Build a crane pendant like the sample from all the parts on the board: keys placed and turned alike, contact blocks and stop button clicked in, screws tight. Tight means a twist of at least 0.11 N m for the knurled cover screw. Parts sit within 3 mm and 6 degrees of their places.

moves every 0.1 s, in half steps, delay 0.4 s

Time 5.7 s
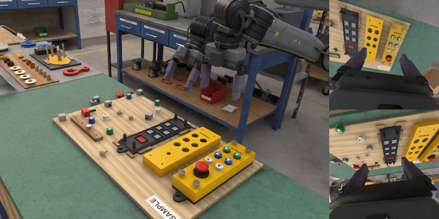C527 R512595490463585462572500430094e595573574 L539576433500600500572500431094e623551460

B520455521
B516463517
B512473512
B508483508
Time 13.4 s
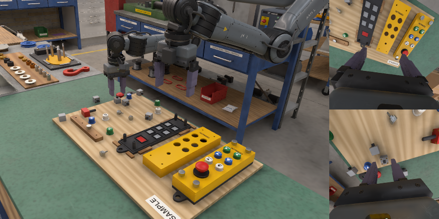C527 R456623524500600500417500444040e530573573 L510576434500600500581500441094e587551473

R499516497 L526510495495496504500
R500532496 L554522488490490508500
R504534498 L583534482487484511500
R503526499500500500460 L598538476483480513500
R500514500 L605540476482480515500
L607540477483480518500
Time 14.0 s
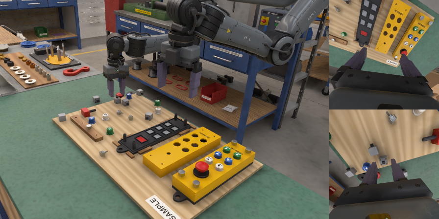C527 R455625523500600500417500444040e530573572 L514578434498600497582500443094e589553473

L607540477484480519500
L607540477484480519500
L607540477484480519500
L605540476484480519500
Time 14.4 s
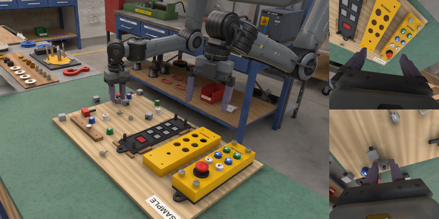C527 R456630523500600500417500444027e531573570 L536586428488598484590503456094e612566476

L602538477486480520500
R499496502 L597536478486482520500
R499472502 L575528484488486516500
R503452495 L550518490492492509500
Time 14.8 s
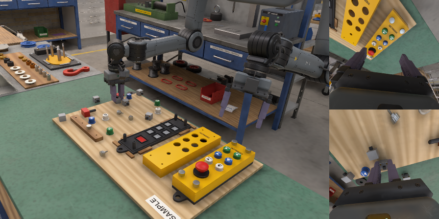C527 R456630523500600500417500444023e531573570 L559595423477592469594513469094e640572487

R520462463500498500500 L523510493497496505500
R542484429500496500500 L508504495499498502500
R556494410500494500500
R557496408498494499500
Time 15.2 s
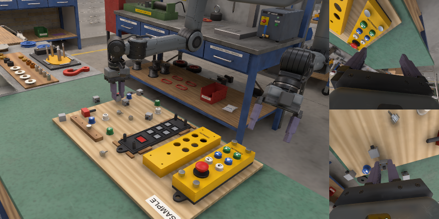C527 R456626523500600500417500444023e531573571 L578602420470586458595523479094e649572511

R557494408498494499500
R558494406498494499500
R558494406500494500500
R559494407500494500500
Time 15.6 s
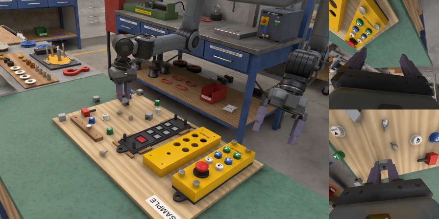C527 R466622508500600500419500441023e528573571 L581602419469585457595524480094e646571517

R559494407498492499500
R558494409498492499500
R553498415
R545504427500496500500
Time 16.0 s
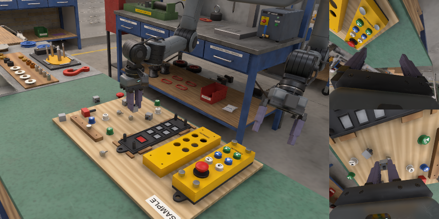C527 R479621487500600500422500438023e525572563 L580602419469585457595524480094e647571517

R528516456
R511528486498498499500
R500524500
R499510502
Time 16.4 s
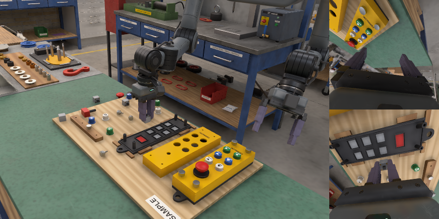C527 R491620468500600500425500434023e525570550 L580602419469585457595524480094e647571517

hold
hold
hold
hold
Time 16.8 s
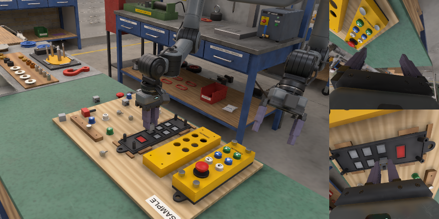C527 R493625464500600500426500433023e527568545 L580603419469585457595524480094e647571517

R500500500
hold
hold
R503502499
R505502499
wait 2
R498504499
R500506500
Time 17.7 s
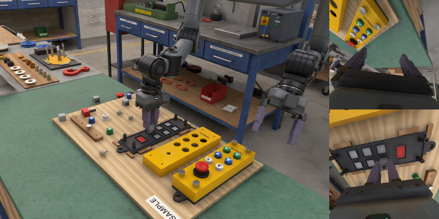C527 R494625464500600500426500433023e528569545 L580602419469585457595524480094e647571517

R500508500
R500510500
R500512500
R500512500
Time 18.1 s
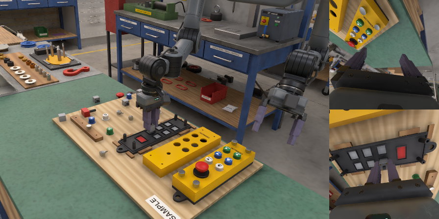C527 R494626464500600500426500433023e528569545 L580602419469585457595524480094e647571517

R500516500
R502520501
R502520501
hold
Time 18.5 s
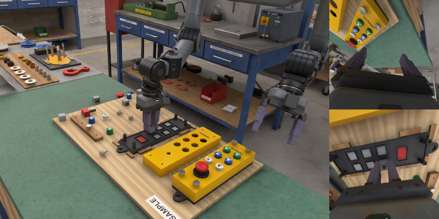C527 R494627464500600500426500433023e528568545 L580602419469585457595524480094e647571517

hold
R502518501
R502510501
R502502501
R502498501
hold
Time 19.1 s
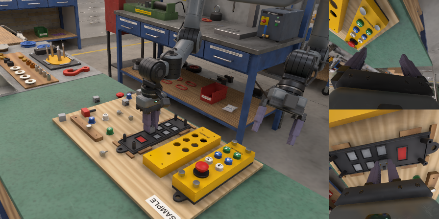C527 R494627464500600500426500433023e528568545 L580603419469585457595524480094e647571517

R500496500
hold
hold
hold
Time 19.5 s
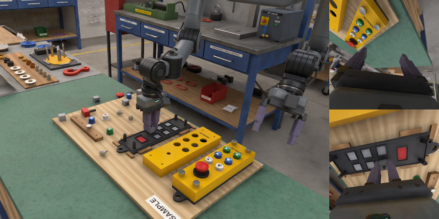C527 R494627464500600500426500433023e528569545 L580602419469585457595524480094e647571517

L500500500
hold
hold
R500500500
R500502500500500500510
R500502500500500500507
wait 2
R500496500500500500519
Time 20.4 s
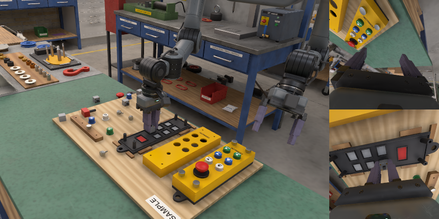C527 R494627464500600500426500433023e528569545 L580602419469585457595524480094e647571517

R500478500
R495456501500498500500
R470448512500482500500
R443452526502462501500
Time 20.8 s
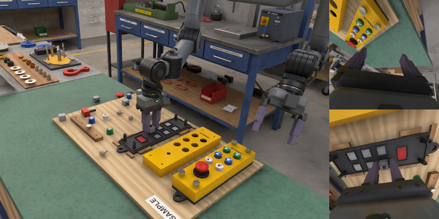C527 R494627464500600500426500433033e528569545 L580602419469585457595524480094e647571517

R417470539502446501500
R401490546500436500500
R396500550500432500500
R396500550502432501500
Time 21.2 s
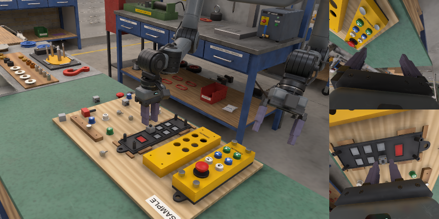C527 R491619465500600500430500429030e525569547 L580602419469585457595524480094e647571517

R395500547502434501500
R395500547500434500500
R395500547500432500500
R398502547502434501500
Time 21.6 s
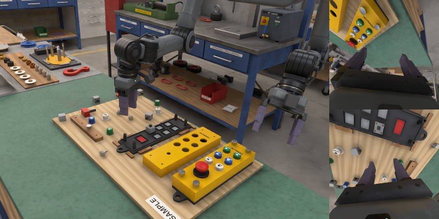C527 R468615476500600500476500403052e519568549 L580602419469585457595524480094e646571517

R405514544502438501500
R420530537499446502500
R452540523499466502500
R479538511500486500500
